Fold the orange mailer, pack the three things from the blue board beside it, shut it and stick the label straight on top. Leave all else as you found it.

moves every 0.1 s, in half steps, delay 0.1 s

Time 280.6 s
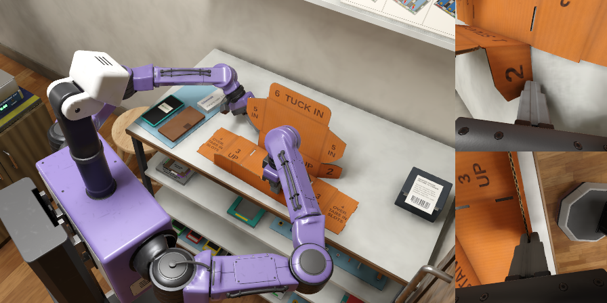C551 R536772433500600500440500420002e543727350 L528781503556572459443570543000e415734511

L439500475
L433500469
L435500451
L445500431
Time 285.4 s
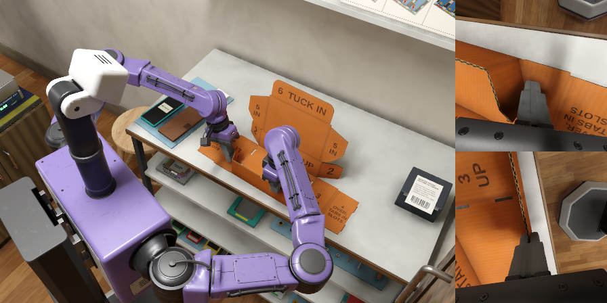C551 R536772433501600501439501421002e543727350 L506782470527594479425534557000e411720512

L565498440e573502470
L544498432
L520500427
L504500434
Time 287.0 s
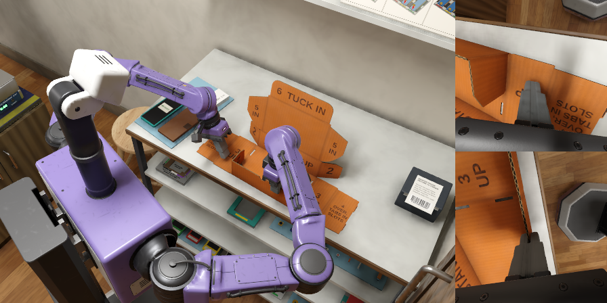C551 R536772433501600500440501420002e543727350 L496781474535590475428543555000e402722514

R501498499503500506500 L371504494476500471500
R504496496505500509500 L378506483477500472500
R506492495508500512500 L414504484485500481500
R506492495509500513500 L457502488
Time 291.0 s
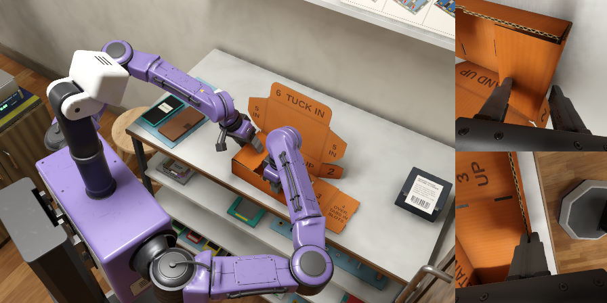C551 R536772433499600502439501421002e543728349 L520769472547588505429534561056e421709507

L504520507530492505500
L501520507528492504500
L500522508527492505500e536494477
L497524511530494505500e533494477
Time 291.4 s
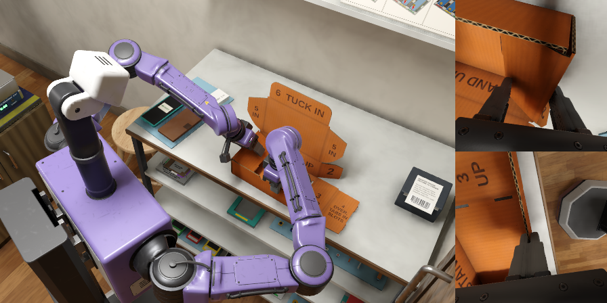C551 R536772433499600502439501421002e543728349 L521773473544586525425520563056e427705503

L492524515530494505500
L488526519532492505500
L485526522530492505500
L488520517523494504500
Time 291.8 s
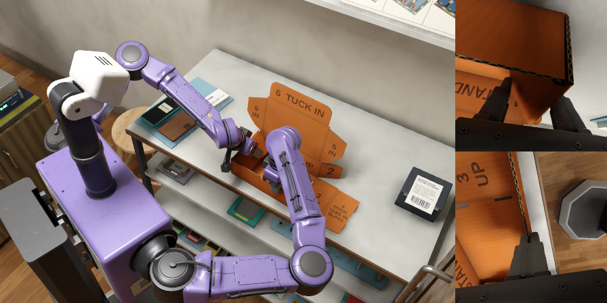C551 R536772433499600502439501421002e543728349 L520777475540581542422506562056e433704499

hold
L497504503504498502500
hold
hold
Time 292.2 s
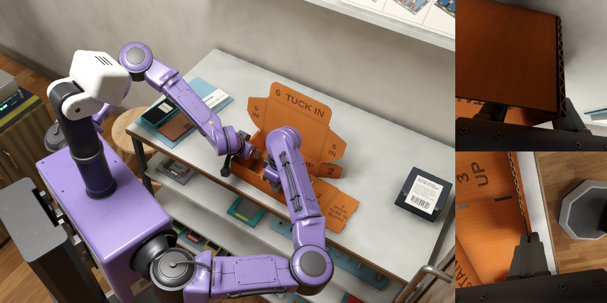C551 R536772433499600502439501420002e543728349 L519779477538578549420501560056e436703496

L500500500500500500460
L500500500500500500460
L500500503501500501460
L497502506503500503490
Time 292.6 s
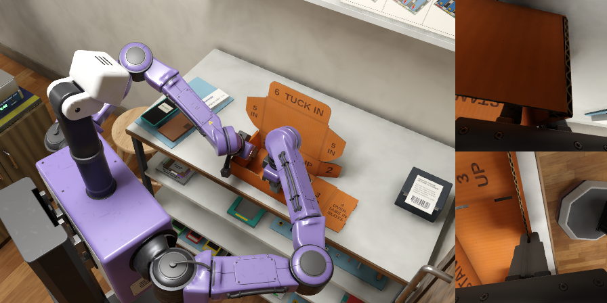C551 R536772433500600502440501420002e543728349 L519779477539578548420502560017e436703496

L501504501501500504493
L503502500501500501493
L501502501500500500486
L500500500
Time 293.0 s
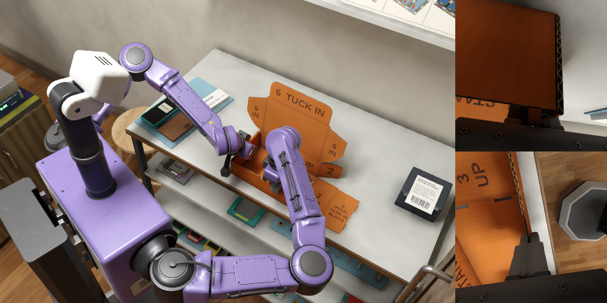C551 R536772433500600502440501420002e543728349 L519779477538579549420500561013e436702496

L500502500
L500512500
L500522500500500500508
L500530500
L500536500e510522502
L500534500
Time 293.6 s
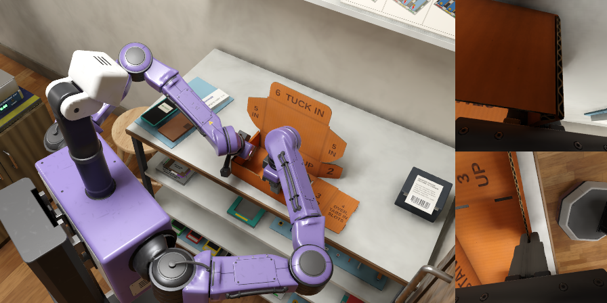C551 R536772433500600501439501420002e543727349 L519780477538579549421501561014e436703496

hold
hold
hold
hold
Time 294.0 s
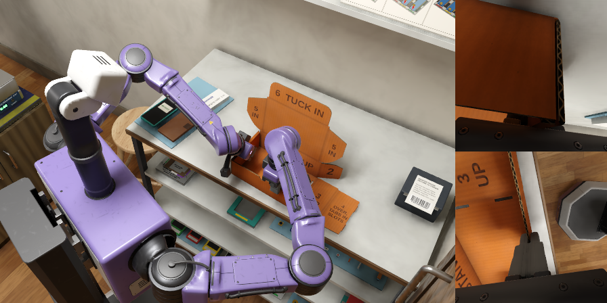C551 R536772433500600501439501421002e543727349 L519780477537580547421501561014e436704497

hold
R503502503500500500500
hold
hold
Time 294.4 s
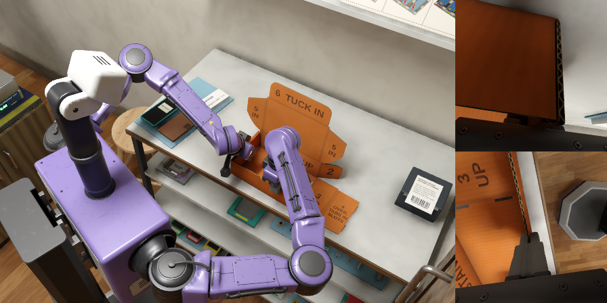C551 R536772433500600502439502421002e543727349 L519780477537580547421501561013e436704497

hold
R503502503
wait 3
R503502503500500500522 L501514501503500497490
R503500503499502501500 L501502501501500499500
R503488500497514506500 L501500501
R500474500498528507500
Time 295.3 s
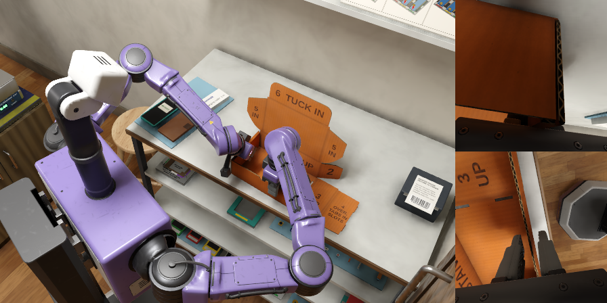C551 R536772433500600502439502421024e543728349 L519780477537580547421501561013e436704497

R499464499501540510500 L501498501
R500464497502544511500 L497498506
R502468493504546513500e499482482 L471500522499508499500
R503472489504546510500e499486476 L440500542499516499500
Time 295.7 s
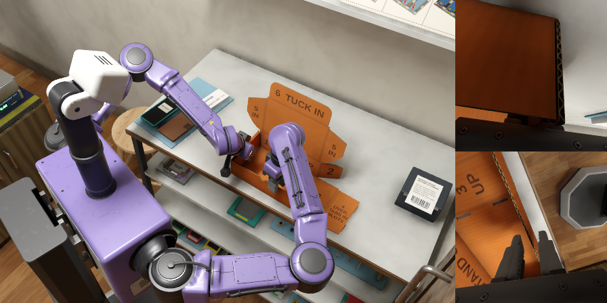C551 R536768433495600502424498434024e543723348 L519780477537580548421501561013e436703496

R503478483504546510500e500494470 L417500558499520499500
R502480479504544510500 L408500563500522500500e379510563
R505488473502544511500 L407502562500522500500e371520555
R508494468504544513500 L416502556500520500500e367522545
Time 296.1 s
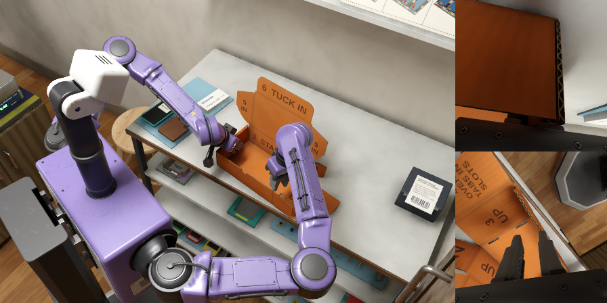C551 R536763430490599507410494458024e543721343 L507780485543580543428502569013e420704506

R511496465504546513500 L441500539500514500500e404518526
R510498466504546513500
R512500469502544511500
R517504474504544513476
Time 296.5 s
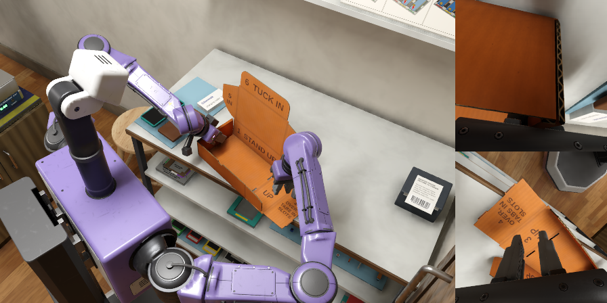C551 R538762425485598512402488484024e542721335 L495780493547580538435501576013e402707512

R519508482504544516500
R521510494505544517500
R526518511505542520500
R531528528505538523500
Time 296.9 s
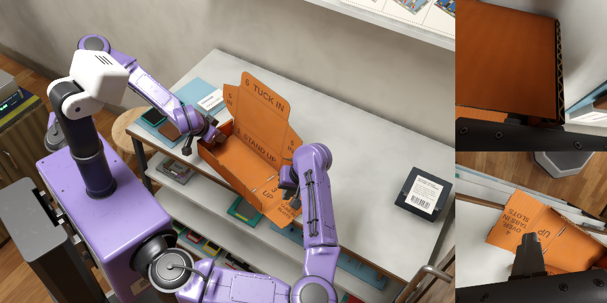C551 R541763421482597518402480506000e541721328 L495780493546580538435501576013e402707512

R539536548506536527500e509526530
R546540561509534530500
R554534570509534530500
R561526569509534530500
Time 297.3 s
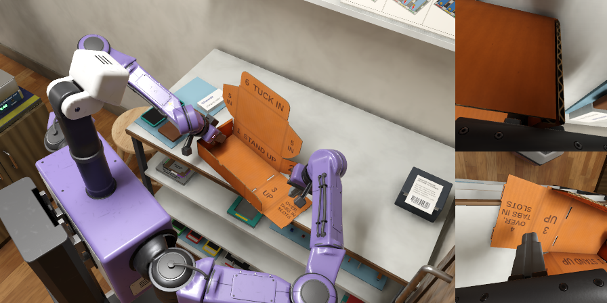C551 R547768428471592527412464530000e542725332 L495780493546580539435501576013e402707512

R567516566509534530500
R571510565510534532500e503524568
R574506565510534532500
R573506566510534532500
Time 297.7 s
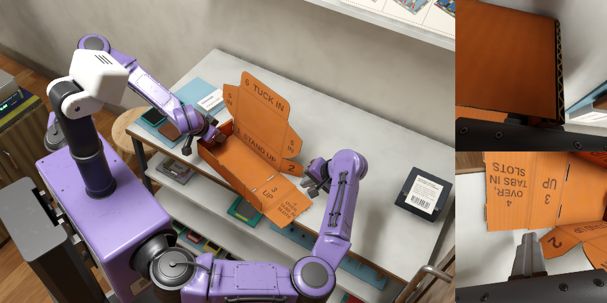C551 R558772440461584538428447544000e543728343 L495780493546580538435501576013e402707512

R555512577509532527500
R528520589509528524500
R482528596506520516500
R443532597e487524553
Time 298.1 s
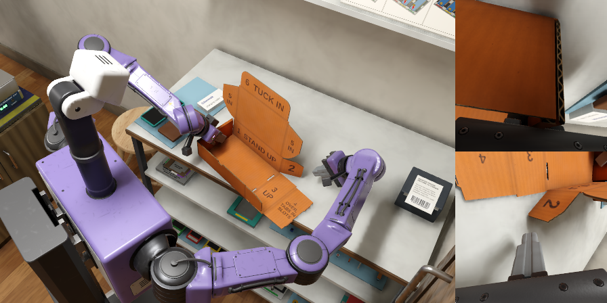C551 R568774453455574550449433553000e542731359 L495780493546580539435501576013e402707512

R416534594e488522543
R413534589e486520541 L500500500
R437522561e492510532
R466512531500500500500e494508517
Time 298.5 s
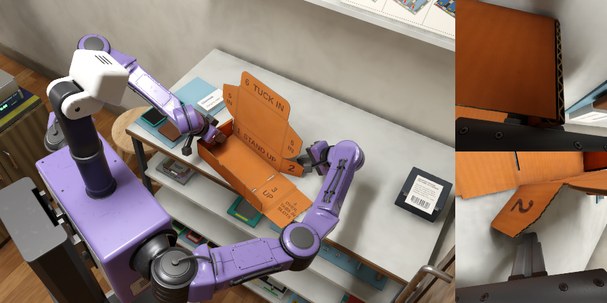C551 R559779467455572553454430555000e539735368 L495780493546580539435501576013e402707512

R491502508e497504503
Re500500503
hold
hold
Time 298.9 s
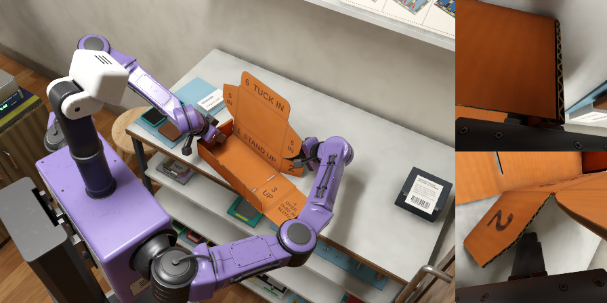C551 R553781473455572553454431555000e538736370 L495780493546580538435501576013e402707512

hold
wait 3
L499500501
hold
hold
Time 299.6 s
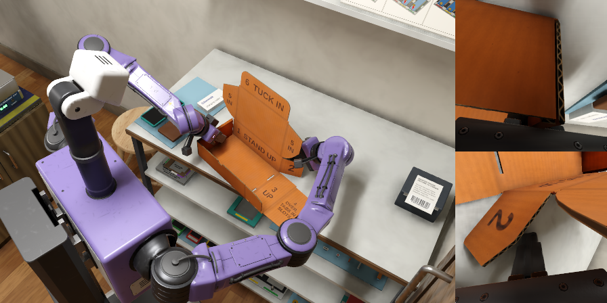C551 R553781473455572553453431555000e538736370 L495780493546580538435501576013e402707512

hold
R507500472
R512500442
R520500419
R516500411
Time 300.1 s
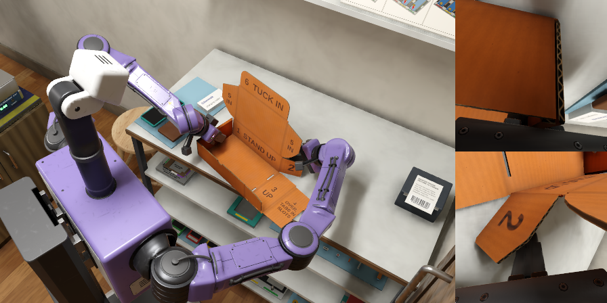C551 R554781469455572553453431555000e540735366 L495780493546580538435501576013e402707512

R498500409e512502401
R474500407500500500500e507504390
R445500417e501502392
R427498434501500499500e496494405
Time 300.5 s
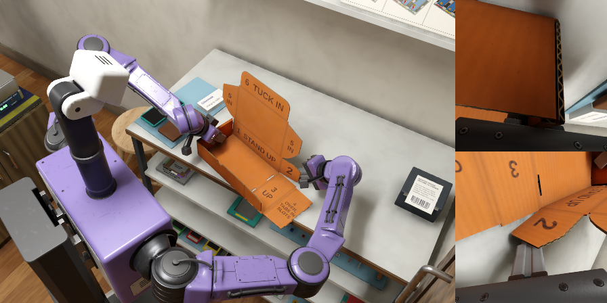C551 R554782453456572553454431555000e542735349 L495780493546580538435501576013e402707512

R409500464506504492500e492494418
R401498491512508481500e490494430
R409498516512512469500
R428496531511514462500
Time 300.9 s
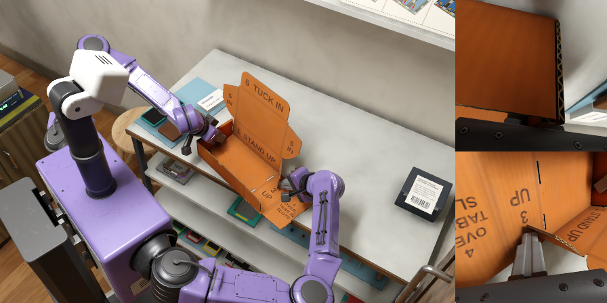C551 R541782445461572557451431554000e541734333 L495780493546580538436501577013e402707512

R449494539504514461500
R463496542500514462500
R476496544496512463500
R483498546493512463500e509484563
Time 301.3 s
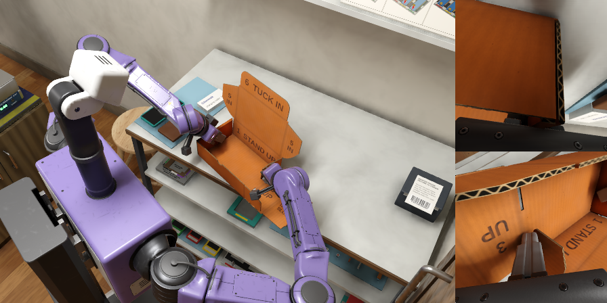C551 R530781451483576562441441556000e542731333 L495780493546580538435501576013e402707512

R493498548489510464500
R498500551487510468500
R509498551485510473500
R515500549485508478500
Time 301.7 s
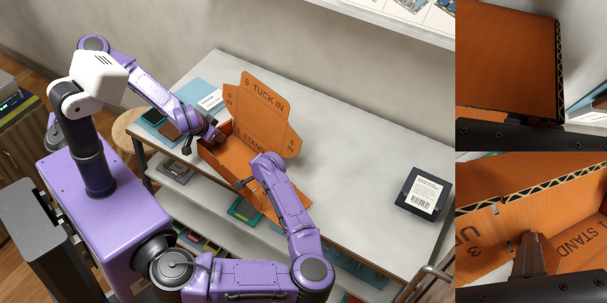C551 R528781458501581559435456562000e543727345 L495780493546580538435501576013e402707512

R514498533
R507500513
R495500474505498506500
R488500443513494517500
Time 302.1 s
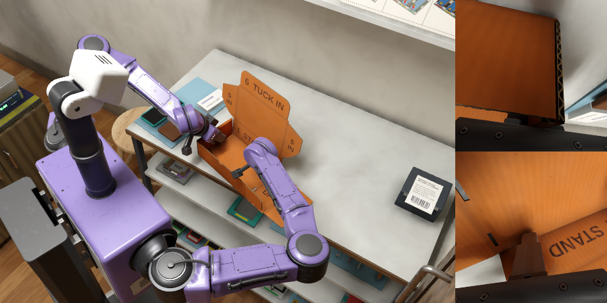C551 R530781465513584553433468567000e542724355 L495780493546580539434501575013e402707512

R494500421517492528500
R512500416517490533500e492530377
R543500420514488536500e485530383
R564500422510488534500
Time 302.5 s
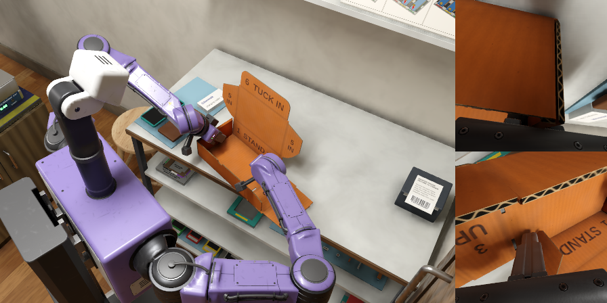C551 R529781456503581559435457563000e543727339 L495780493546580538435501576013e402707512

R553498410499490525500
R524496393487494515500
R493498381477496508500
R473498380473496503500
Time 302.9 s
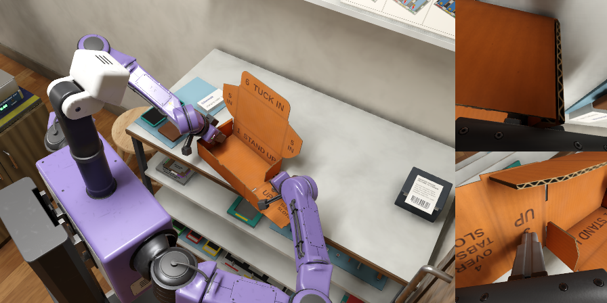C551 R538781441485578561440443557000e539729322 L495780493546580538435501576013e402707512

R453500388473496503500
R438504404473496503500
R449504436480496502500
R470502468
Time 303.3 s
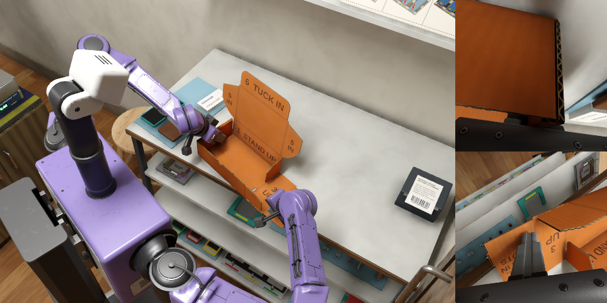C551 R531780419481586547441452564000e534726310 L495780493546580538435501576013e402707512

hold
hold
R499500501499500501500
hold
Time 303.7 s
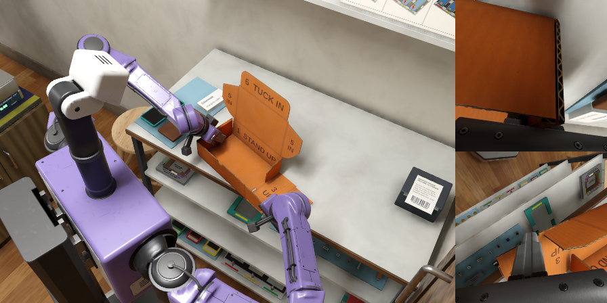C551 R528781415481588543440455566000e533725308 L495780493546580538435501576013e402707512

hold
R464504487490498501500e503504503
R430506480480498502500e511500517
R409508508473496503500e532498558
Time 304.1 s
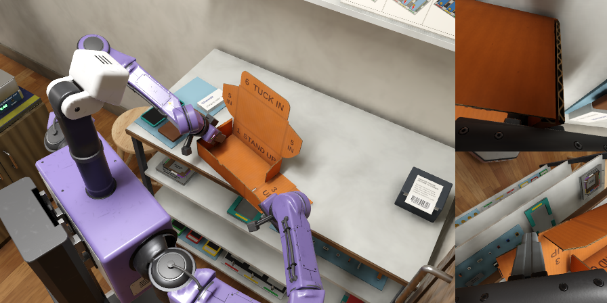C551 R527781415480589542440455567000e533726308 L495780493546580538435501576013e402707512

R422506542473498503500e547494601
R477504557480498502500
R538502550
R575498551
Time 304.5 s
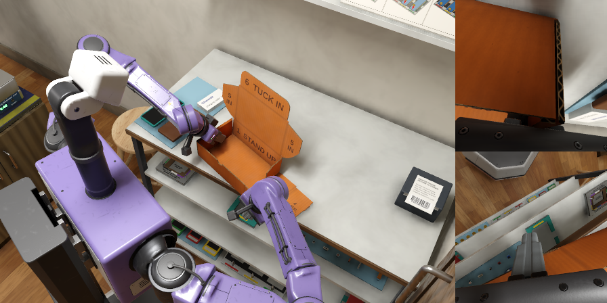C551 R514782419478594527440465572000e539725321 L495780493546580538435501576013e402707512

R575498564
R550498590e519500586
R522498606e517504604 L500500500
R483498606e512506601
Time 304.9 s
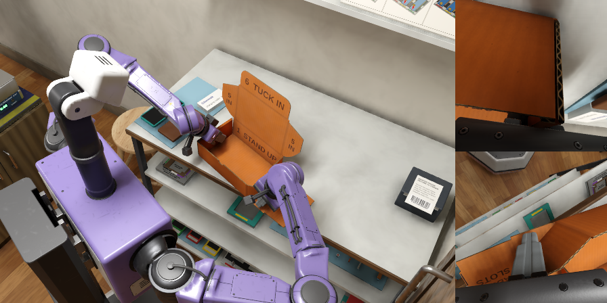C551 R524782427478594526440466572000e542724332 L495780493545580539434501575013e402707511

R457498589
R437498564
R431498540
R429500517
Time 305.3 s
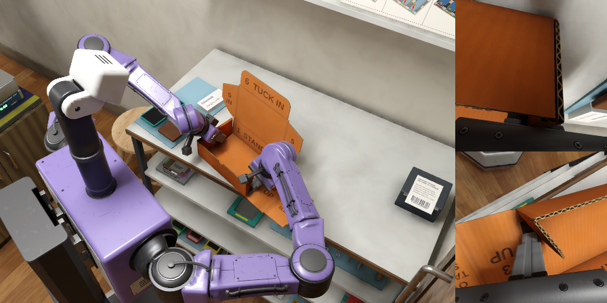C551 R522782444478594525439466572000e543724348 L495780493546580539434501575013e402707512

R432502500e500500511
R454500494
R483500497
R530500500
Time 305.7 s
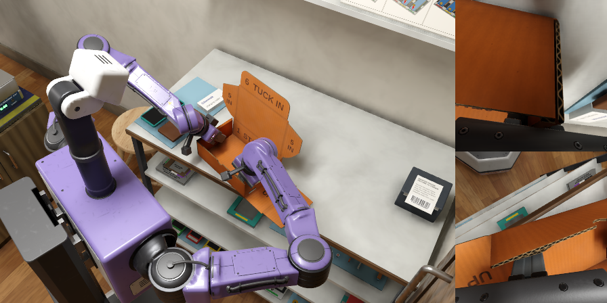C551 R509782447478594526439466572000e543723352 L495780493546580538436501577013e402707512

R568500500
R587500485
R582500465e502510452
R565500440e500510432
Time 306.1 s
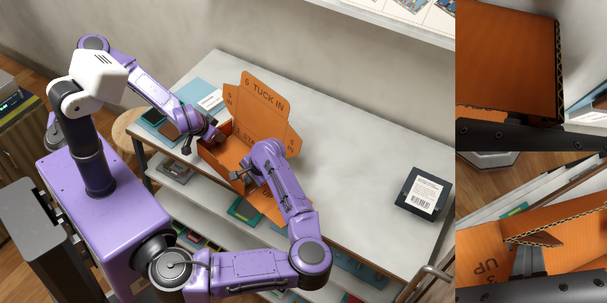C551 R517782447478594526440466572000e543723350 L495780493546580538435501576013e402707512

R551498420501500501500e495508412
R545496401510500507500e486510382
R542496390519500515500e470518356
R531498378526500522500e454520344
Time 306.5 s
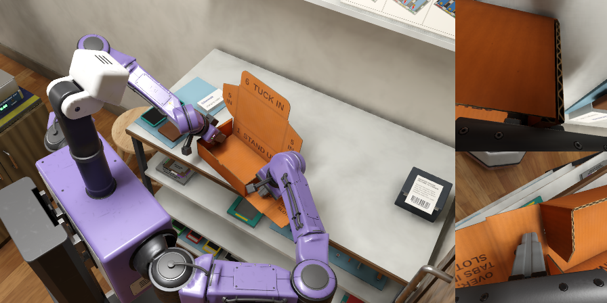C551 R526782437478594527440465572000e542725335 L495780493546580538435501576013e402707512

R516500373529500525500e435514342
R498504371529498525500e421508350 L500500500496500496500
R488506378527498524500 L499500501493500493500
R486504415519500518500 L497500503490500490500
